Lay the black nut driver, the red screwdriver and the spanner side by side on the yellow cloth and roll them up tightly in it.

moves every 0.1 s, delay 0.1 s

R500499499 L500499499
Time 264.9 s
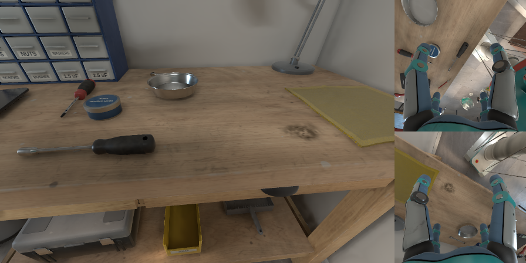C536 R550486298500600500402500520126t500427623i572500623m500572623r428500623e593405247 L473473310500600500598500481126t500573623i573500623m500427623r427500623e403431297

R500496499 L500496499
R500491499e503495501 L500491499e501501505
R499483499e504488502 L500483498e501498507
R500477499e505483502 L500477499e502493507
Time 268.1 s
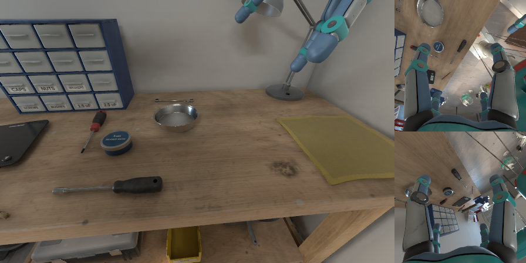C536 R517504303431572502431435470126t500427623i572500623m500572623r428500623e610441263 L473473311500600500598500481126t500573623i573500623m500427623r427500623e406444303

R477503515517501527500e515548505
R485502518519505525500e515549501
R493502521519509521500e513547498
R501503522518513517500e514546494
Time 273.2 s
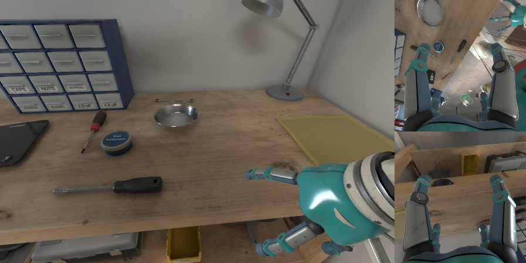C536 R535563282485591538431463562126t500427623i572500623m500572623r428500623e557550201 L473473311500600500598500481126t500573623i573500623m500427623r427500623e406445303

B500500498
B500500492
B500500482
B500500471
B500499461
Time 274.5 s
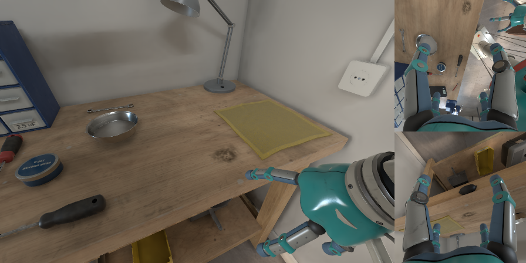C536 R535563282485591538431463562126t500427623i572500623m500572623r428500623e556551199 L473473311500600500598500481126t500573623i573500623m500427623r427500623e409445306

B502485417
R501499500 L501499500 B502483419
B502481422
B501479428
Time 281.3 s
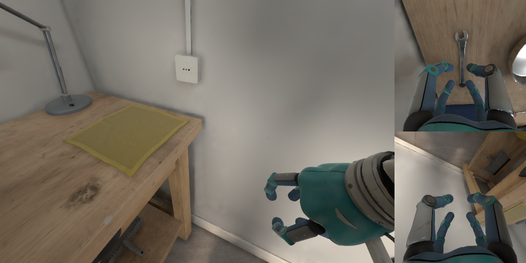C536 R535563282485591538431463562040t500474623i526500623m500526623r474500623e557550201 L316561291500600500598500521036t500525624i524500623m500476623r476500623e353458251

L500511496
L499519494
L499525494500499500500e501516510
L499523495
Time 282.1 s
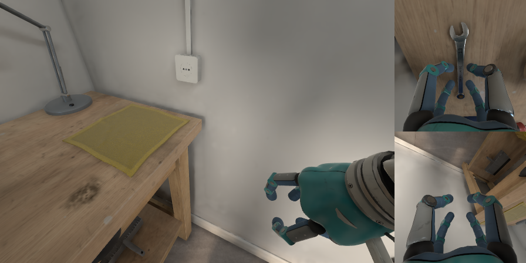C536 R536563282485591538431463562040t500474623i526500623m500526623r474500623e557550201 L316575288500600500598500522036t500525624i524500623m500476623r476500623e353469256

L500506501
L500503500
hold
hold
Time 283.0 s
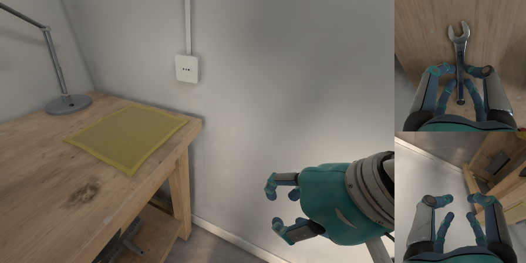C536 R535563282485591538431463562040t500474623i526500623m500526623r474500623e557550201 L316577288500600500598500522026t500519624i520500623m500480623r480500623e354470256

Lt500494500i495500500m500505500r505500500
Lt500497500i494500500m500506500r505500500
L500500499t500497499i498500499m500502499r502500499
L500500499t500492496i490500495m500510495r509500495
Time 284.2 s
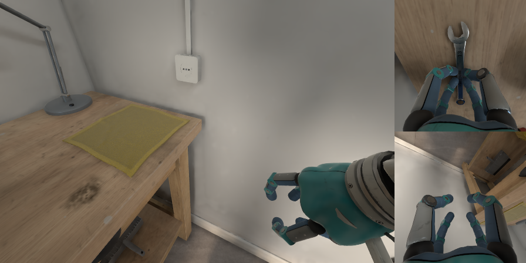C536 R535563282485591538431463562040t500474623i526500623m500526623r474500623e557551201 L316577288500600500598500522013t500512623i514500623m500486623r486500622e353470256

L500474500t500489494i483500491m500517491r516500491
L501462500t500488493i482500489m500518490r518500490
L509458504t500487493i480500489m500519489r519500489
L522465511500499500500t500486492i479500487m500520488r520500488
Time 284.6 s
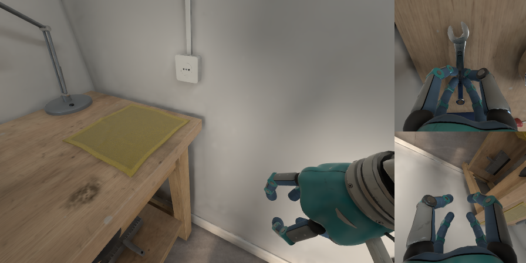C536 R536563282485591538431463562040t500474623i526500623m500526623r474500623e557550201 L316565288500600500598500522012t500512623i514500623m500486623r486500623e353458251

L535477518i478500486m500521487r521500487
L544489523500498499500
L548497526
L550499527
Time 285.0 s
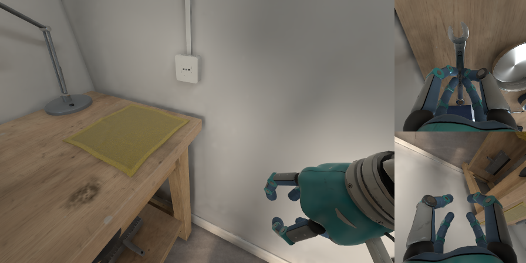C536 R535563282485591538431463562040t500474623i526500623m500526623r474500623e557550201 L332557296500600500597500523012t500512623i514500623m500486623r487500623e354453249

L550499527500498500500
L549499526
L550499527500498500500
L550499526
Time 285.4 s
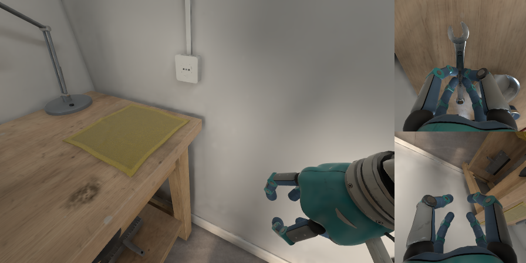C536 R535563282485591538431463562040t500474623i526500623m500526623r474500623e557550201 L354557307500600500597500525012t500512623i514500623m500486623r487500623e355455254

L550499526500498499500
L550499526e508510527
L550499527
L550499527500499500500
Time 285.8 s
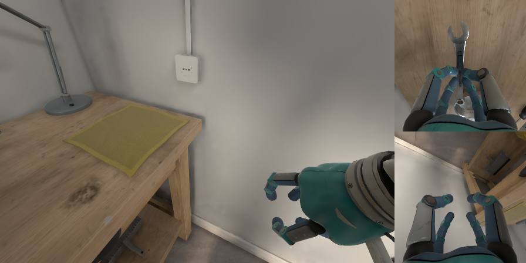C536 R536563282485591538431463562040t500474623i526500623m500526623r474500623e557550201 L375557318500600500596500527012t500512623i514500623m500486623r487500623e358460265

L549499526500498500500
L550498526500498500500
L549498526
L550499526500499500500
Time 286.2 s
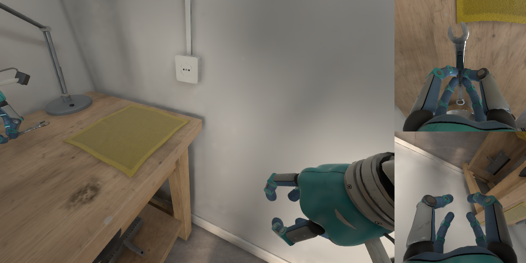C536 R536563282485591538431463562040t500474623i526500623m500526623r474500623e557550201 L397557329500600500596500529012t500512623i514500623m500486623r487500623e366466278

L549499526500498500500e528511534
L550498526e531509534
L550498526
L549498526501499500500
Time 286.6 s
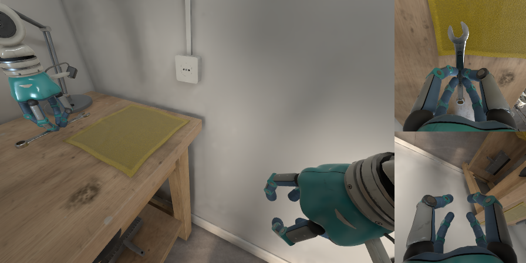C536 R536563282485591538431463562040t500474623i526500623m500526623r474500623e557551201 L418557340500600499595500531012t500512623i514500623m500486623r487500623e379470292

L550498526501498500500
L549498526
L550498526500499500500
L549499525
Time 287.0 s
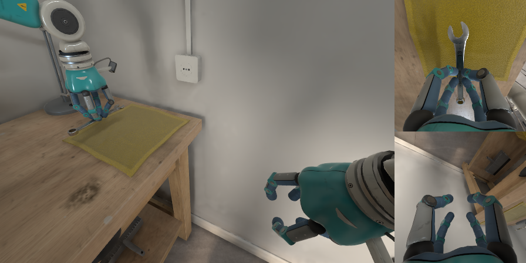C536 R535563282485591538431463562040t500474623i526500623m500526623r474500623e557550201 L440557351500600500595500533012t500512623i514500623m500486623r487500623e397475303

L544504522501499499500
L533513517
L520518510500499500500
L508518504
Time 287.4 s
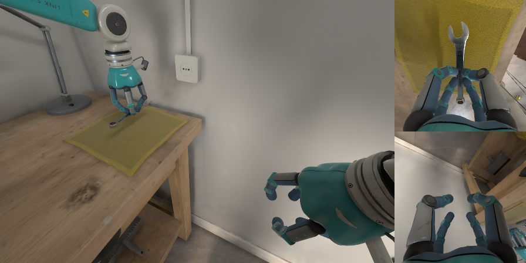C536 R535563282485591538431463562040t500474623i526500623m500526623r474500623e557550201 L457561359500600500594500534012t500512623i514500623m500486623r487500623e414482308

L501512500
L499504499501500500500
hold
hold
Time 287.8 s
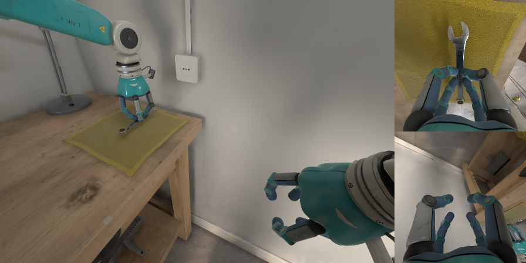C536 R536563282485591538431463562040t500474623i526500623m500526623r474500623e557550201 L458566360500600500594500535012t500512623i514500623m500486623r487500623e416484308

hold
L500503499
L501507499
L502513498
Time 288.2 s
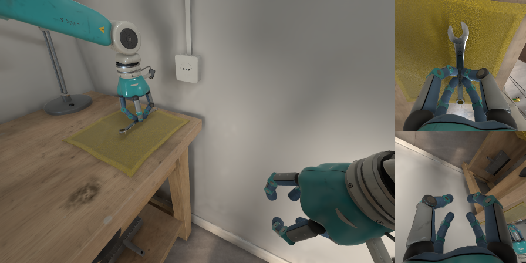C536 R535563282485591538431463562040t500474623i526500623m500526623r474500623e557550201 L458567360500600500594500535012t500512623i514500623m500486623r487500623e416485308

L503517498500499500500
L502516498
L501511498
L500507499
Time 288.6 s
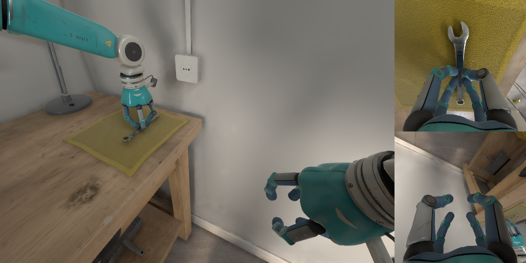C536 R535563282485591538431463562040t500474623i526500623m500526623r474500623e557550201 L459574359500600500594500535012t500512623i514500623m500486623r487500623e419490307

L500504499t500486491
Lt500491494i484500491m500515491r515500491
L500500499t500501498i497500497m500503497r503500497
Lt500508500i505500500m500494500r494500500
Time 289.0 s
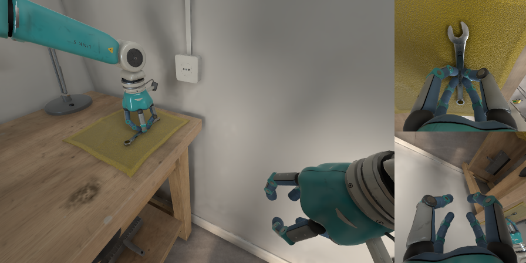C536 R535563282485591538431463562040t500474623i526500623m500526623r474500623e557550201 L459576359500600500594500535013t500512622i514500623m500486623r486500622e420490307

Lt500509501i507500500m500492501r492500501
Lt500509502i508500501m500492502r492500502
Lt500504501i506500501
Lt500501500i502500500m500499500r499500500
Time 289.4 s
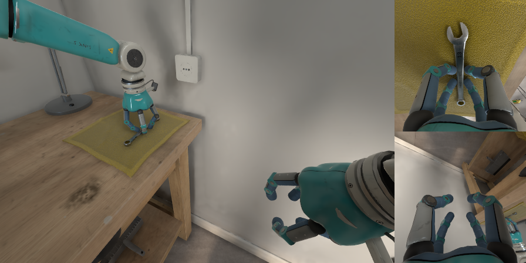C536 R535563282485591538431463562040t500474623i526500623m500526623r474500623e557550201 L459576359500600500594500535029t500521623i521500623m500480623r480500623e420491307

Lt500499500
Li499500500
Lt500497499i495500499m500505498r505500498
L500497500t500492497i488500496m500512495r512500495
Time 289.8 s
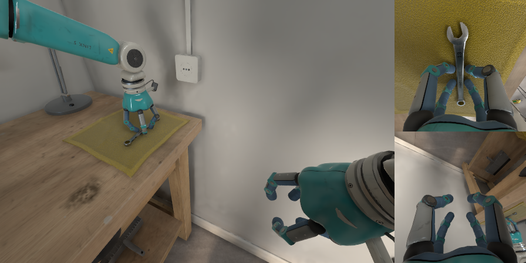C536 R535563282485591538431463562040t500474623i526500623m500526623r474500623e557550201 L459576359500600500594500535028t500521623i521500623m500479623r479500623e420491307

L500490500t500489495i484500493m500517493r516500493
L500480499t500494497i491500496m500509496r509500496
L499468498t500506503i508500503m500493503r494500503
L494460495t500511503i513500504m500488503r490500503
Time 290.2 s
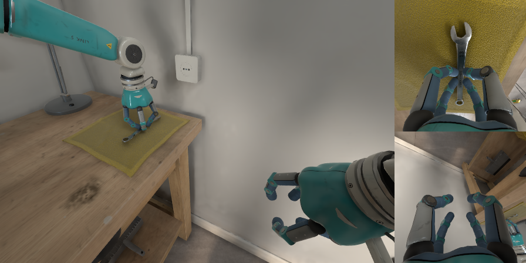C536 R535563282485591538431463562040t500474623i526500623m500526623r474500623e557550201 L459571359500600500594500535016t500515621i514500620m500485621r484500621e417486307

L481464484500503500500t500520502i522500503m500478502r480500502
L467475471499506501500t500522500i523500500m500477500r478500500
L457486463499508501500t500518500i519500500m500481500r481500500
L453493460499508501500t500510500e448480477
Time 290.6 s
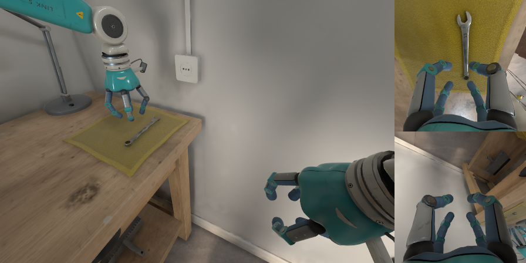C536 R535563282485591538431463562040t500474623i526500623m500526623r474500623e557550201 L449558351499600500595501530060t500537623i536500624m500464623r465500624e398475303

L453496459499508501500i505500500r494500500
L453496459499508501500
L452496459499508501500
L451496459499508501500
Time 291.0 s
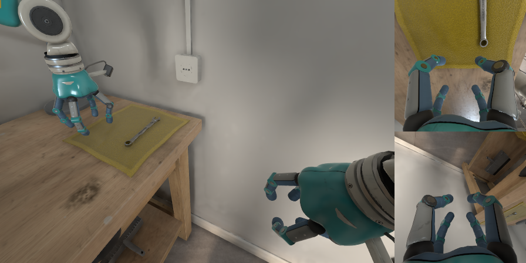C536 R535563282485591538431463562040t500474623i526500623m500526623r474500623e557550201 L428556334498600500598502518074t500544623i543500624m500456623r456500624e377468291

L452496460499508501500
L453496459499508501500
L453496459499508501500
L452496459499508501500
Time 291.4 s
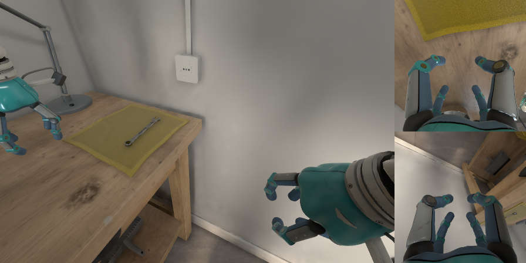C536 R535563282485591538431463562040t500474623i526500623m500526623r474500623e557550201 L407555318497600499600504506074t500544623i543500624m500456623r456500624e363461274

L452496460499508501500
L453495460499508501500
L452495459499508501500
L452496459500508501500
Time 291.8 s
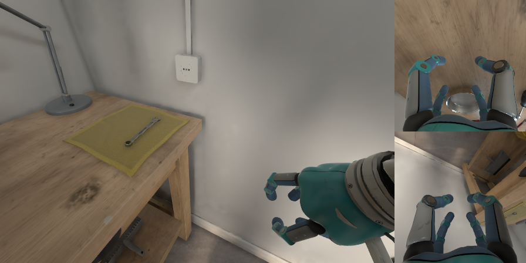C536 R536563282485591538431463562040t500474623i526500623m500526623r474500623e557550201 L389554303495600499600505496074t500544623i543500624m500456623r456500624e356455259

L452496460500508501500
L453495460499508501500
L453495460499508501500
L454496461499507501500e504485467
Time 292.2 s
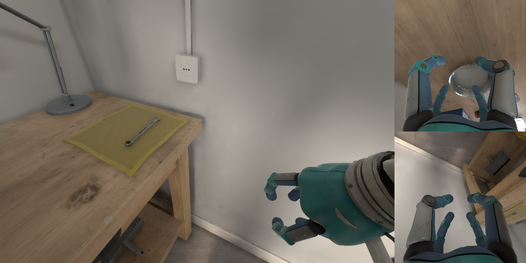C536 R536563282485591538431463562040t500474623i526500623m500526623r474500623e557550201 L366552284494600499598506483074t500544623i543500624m500456623r456500624e355443237

L462496468500506501500
L474497478500505501500
L486498488
hold
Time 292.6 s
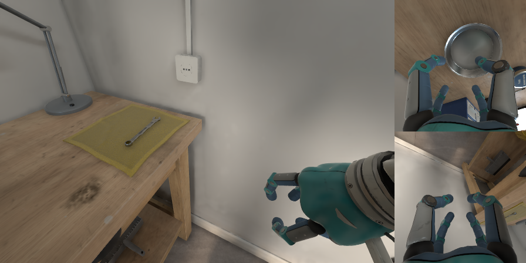C536 R536563282485591538431463562040t500474623i526500623m500526623r474500623e557551201 L352551274493600500597507475074t500544623i543500624m500456623r456500624e356440229

hold
L500499500
B500500499
B500500492
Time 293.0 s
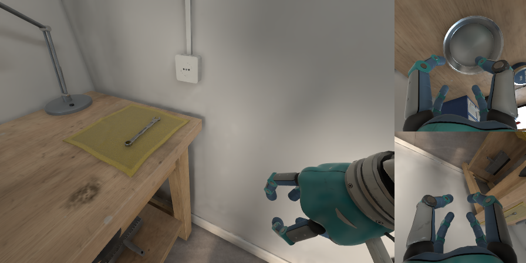C536 R535563282485591538431463562040t500474623i526500623m500526623r474500623e557550201 L351551273492600499596507475074t500544623i543500624m500456623r456500624e356440229

B500500478
L501499501 B500500460
B500499445
R501499500 L501499502 B500499434
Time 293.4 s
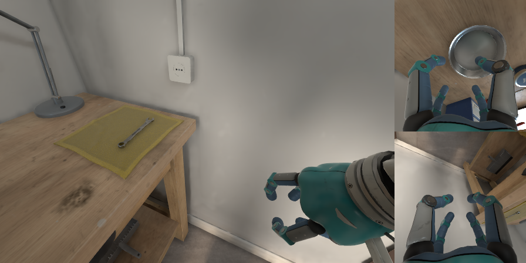C536 R536563282485591538431463562040t500474623i526500623m500526623r474500623e557551200 L351551273492600499596507475074t500544623i543500624m500456623r456500624e357440232

B499499427
B499498425
L500499500 B500496427
B500495431
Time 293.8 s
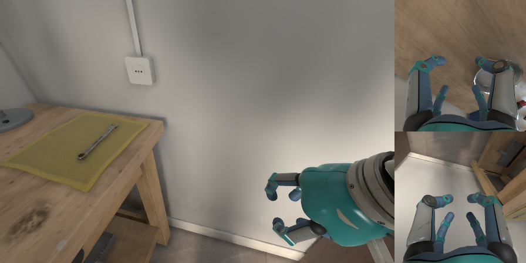C536 R536563282485591538431463562040t500474623i526500623m500526623r474500623e557551201 L351551273492600499596507475074t500544623i543500624m500456623r456500624e356440229

B499495441
B499494454
L499499498 B500493469
L500499499 B500492485
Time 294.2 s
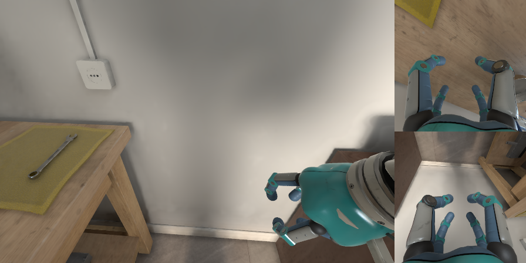C536 R536563282485591538431463562040t500474623i526500623m500526623r474500623e557551201 L351551273492600499596507475074t500544623i543500624m500456623r456500624e356440231

R500499501 L499499498 B507492495
L498499497 B521491498
B536492509
B547495523
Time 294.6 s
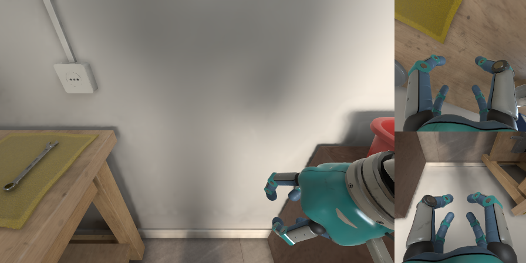C536 R536562282486591539431463562040t500474623i526500623m500526623r474500623e557551205 L351551273492600500596507475074t500544623i543500624m500456623r456500624e357440233

B555497524
L499499499 B560498524
B560499521
R500499500 B555499518
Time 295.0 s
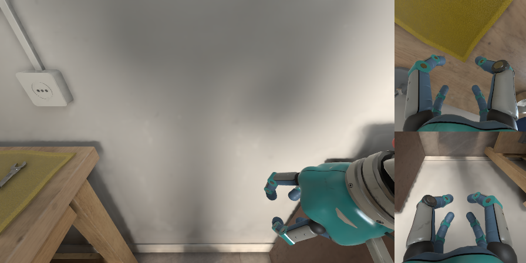C536 R535563282485591538431463562040t500474623i526500623m500526623r474500623e557550204 L350551272492600499596507475074t500544623i543500624m500456623r456500624e357440231

L500499499 B548500516
B536500515
B521500513
B508501513
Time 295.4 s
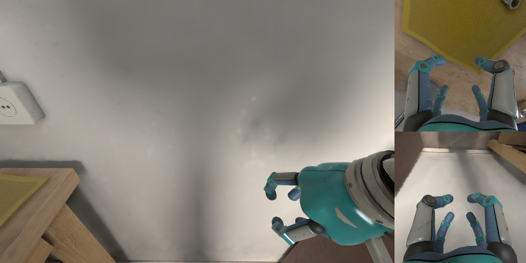C536 R535563282485591538431463562040t500474623i526500623m500526623r474500623e557550201 L351551272492600499596507475074t500544623i543500624m500456623r456500624e356439227

B502501514
B500502518
B500502526
L500500501 B500502535
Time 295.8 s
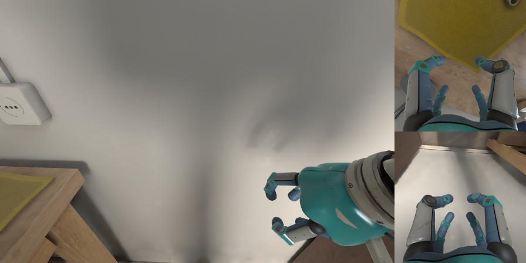C536 R535563282485591538431463562040t500474623i526500623m500526623r474500623e557551202 L351551273492600499596507475074t500544623i543500624m500456623r456500624e356440228

L499499498 B501502544
B501503552
R499499500 B501504559
L500499500 B501504567
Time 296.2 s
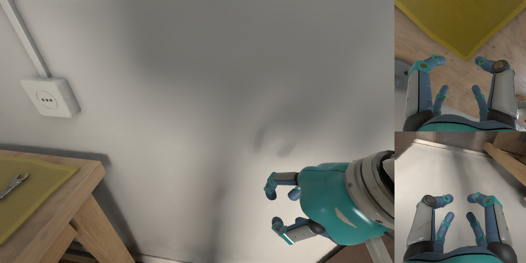C536 R535563282485591538431463562040t500474623i526500623m500526623r474500623e557551203 L350551272492600499596507475074t500544623i543500624m500456623r456500624e356440226

B501505572
R500499500 B502507576
L500499500 B502508580
L499500500 B502508581
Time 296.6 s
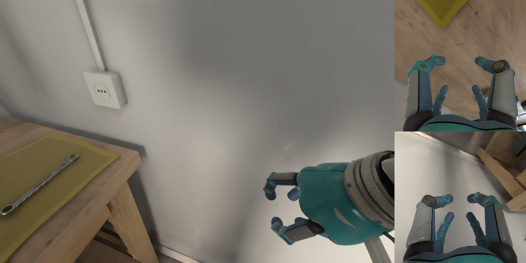C536 R535563282485591538431463562040t500474623i526500623m500526623r474500623e557551204 L350551272492600499596507475074t500544623i543500624m500456623r456500624e356439225

B501509582
B502511582
B502513581
B503513581
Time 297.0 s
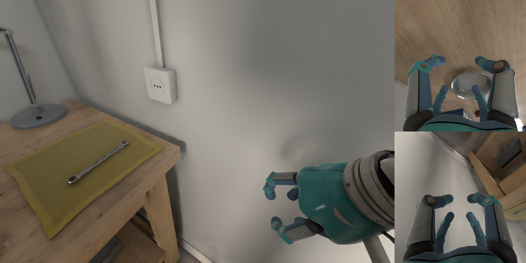C536 R535563282485591538431463562040t500474623i526500623m500526623r474500623e557551204 L350551272492600499596507475074t500544623i543500624m500456623r456500624e356439225

B503514579
B504516572
B504517566
L499500502 B504517560
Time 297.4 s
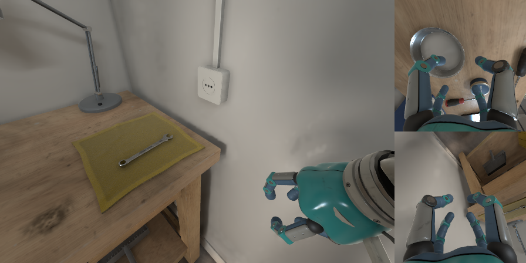C536 R535563282485591538431463562040t500474623i526500623m500526623r474500623e557551203 L350551272492600499596507475074t500544623i543500624m500456623r456500624e356439226

B504517553
B503518546
L500499501 B503519536
B502519531
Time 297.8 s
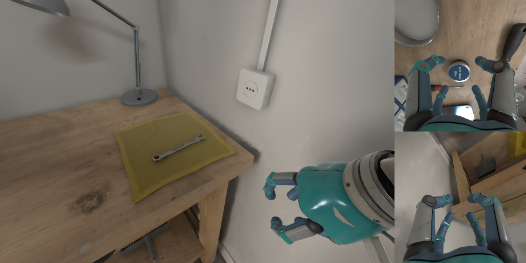C536 R535563282485591538431463562040t500474623i526500623m500526623r474500623e557551203 L350551272492600500596507475074t500544623i543500624m500456623r456500624e356440227

L500499500 B501520523
R501499499 B500520515
L500499500
hold
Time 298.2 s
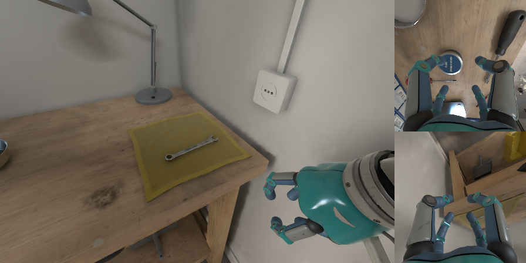C536 R535563282485591538431463562040t500474623i526500623m500526623r474500623e556550201 L350551272492600499596507475074t500544623i543500624m500456623r456500624e356440229

hold
hold
hold
hold
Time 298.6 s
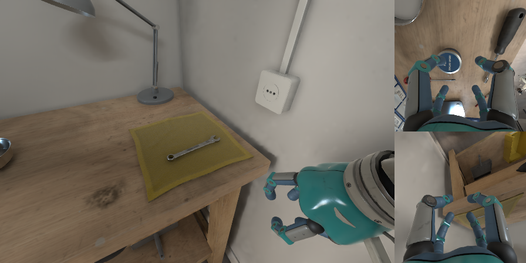C536 R535563282485591538431463562040t500474623i526500623m500526623r474500623e557550201 L350551272492600499596507475074t500544623i543500624m500456623r456500624e356440229

hold
hold
L500499500
hold
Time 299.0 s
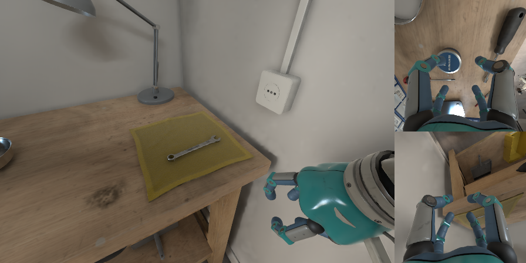C536 R535563282485591538431463562040t500474623i526500623m500526623r474500623e557550201 L350551272492600499596507475074t500544623i543500624m500456623r456500624e356440229

L498499501 B500500500
L489501504
L477504510499500501500
L462507516498500501500
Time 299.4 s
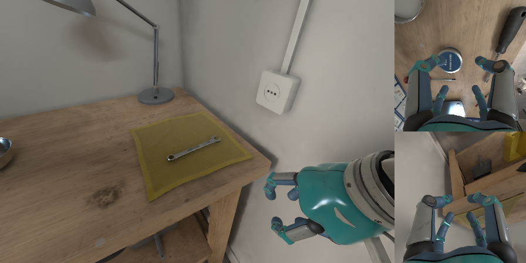C536 R535563282485591538431463562040t500474623i526500623m500526623r474500623e556550201 L347551274492600499596507475075t500544623i543500624m500456623r456500624e355441231

L449509522498499501500
L444509524498499501500
L444509525498500502500
L445509524498500502500
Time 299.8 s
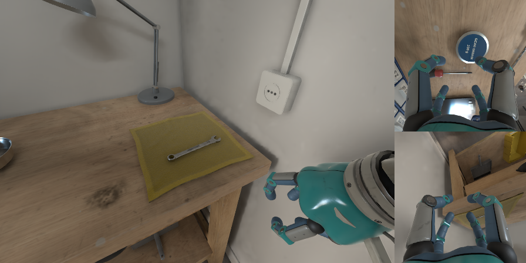C536 R535563282485591538431463562040t500474623i526500623m500526623r474500623e557550201 L326556284491599496597508475075t500544623i543500624m500456623r456500624e354450245

L448508522
L456506519499500502500
L466504515
L480502508
